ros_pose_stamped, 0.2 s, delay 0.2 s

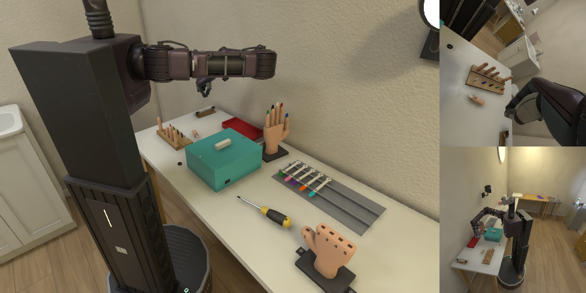R 411 -149 209, 25 11 -96, -39 92 1, 0, tips 12 32 104, 15 41 105, 6 37 57, -8 34 51, -18 34 46. Base. Camera -578 -567 644, 78 28 -56, 31 -95 -4
pose: {position: {x: 0.4111, y: -0.1492, z: 0.2086}, orientation: {x: -0.195, y: 0.971, z: 0.030, w: 0.137}}
gripper: {position: 0.0000}
thumb: {thumb_x: 0.0120, thumb_y: 0.0323, thumb_z: 0.1042}
index: {index_x: 0.0150, index_y: 0.0406, index_z: 0.1047}
middle: {middle_x: 0.0056, middle_y: 0.0371, middle_z: 0.0569}
ring: {ring_x: -0.0081, ring_y: 0.0345, ring_z: 0.0509}
little: {little_x: -0.0182, little_y: 0.0340, little_z: 0.0460}
base: {forward: 0.0000, left: 0.0000, turn_left: 0.000}

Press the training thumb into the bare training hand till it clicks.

pose: {position: {x: 0.4110, y: -0.1491, z: 0.2087}, orientation: {x: -0.195, y: 0.971, z: 0.030, w: 0.138}}
thumb: {thumb_x: 0.0121, thumb_y: 0.0365, thumb_z: 0.1032}
index: {index_x: 0.0150, index_y: 0.0416, index_z: 0.1047}
middle: {middle_x: 0.0056, middle_y: 0.0371, middle_z: 0.0579}
ring: {ring_x: -0.0081, ring_y: 0.0345, ring_z: 0.0519}
little: {little_x: -0.0173, little_y: 0.0330, little_z: 0.0476}
base: {forward: 0.0226, left: -0.0078, turn_left: 0.118}
